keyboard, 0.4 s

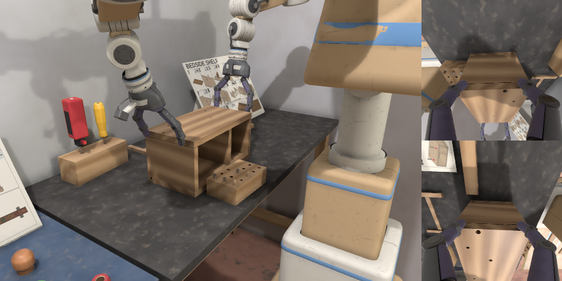R 68 273 1027, -11 98 -15, 83 1 -55, 96, tips 0 -57 146, 0 56 147. L -115 274 747, 24 91 34, -83 1 56, 94, tips 0 57 147, 0 -54 147. Base. Camera 430, 0 36 93, 100 0 0

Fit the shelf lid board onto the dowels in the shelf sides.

R> d5 r30 s12 i3 l3 x12 thumb 0 11 0 index 0 -7 0 L> d18 r33 w4 k10 j6 x23 thumb 0 -14 0 index 0 15 0
